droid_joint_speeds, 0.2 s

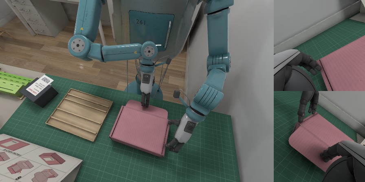R joints 62 10 -89 112 25 -98 106, 370 43 82, -7 15 -99, 99 -14 -9, 96, tips 15 -12 123, 21 109 123, 4 107 126. L joints 36 23 -28 93 33 -71 30, 554 151 88, -3 -28 -96, -100 8 1, 82, tips 17 4 124, 21 -93 126, 4 -93 125. Torso joints 377. Base. Camera 688 26 630, -51 -7 -86, -16 99 1

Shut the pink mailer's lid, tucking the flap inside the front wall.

[0.29, -0.05, 0.25, 0.15, 0.14, -0.34, -0.09, 0.00, 0.000, 0.000, 0.000, 0.000, -0.017, 0.006, -0.004, 0.006, 0.000, 0.00, 0.00, 0.00, 0.00, 0.00, 0.00, 0.00, 0.30, 0.000, 0.000, 0.000, 0.000, 0.000, 0.000, 0.000, 0.000, 0.000, 0.000, 0.000, 0.000, 0.00]
